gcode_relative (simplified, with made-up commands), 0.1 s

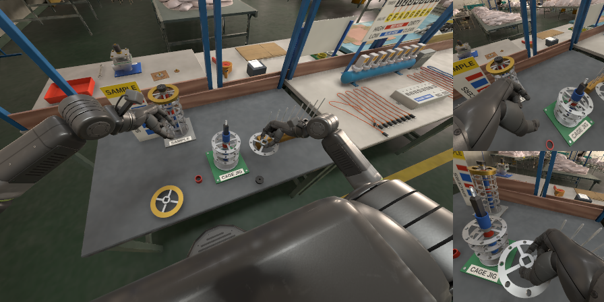R 379 -323 186, 4 49 -87, 100 -7 0, 16, tips 15 24 124, 15 66 125, 7 45 63, -10 43 56, -22 41 51. L 460 21 308, -12 -49 -87, -97 23 0, 29, tips 15 -17 125, 15 -77 126, 6 -44 74, -10 -40 66, -21 -39 60. Base. Head -21 54. Camera 64 -27 686, 53 -21 -82, -36 -93 0

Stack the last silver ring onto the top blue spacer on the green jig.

T1 G91 G1 X3.9 Y9.3 Z19.7 A0.1 B-0.1 C3.8 S1.1
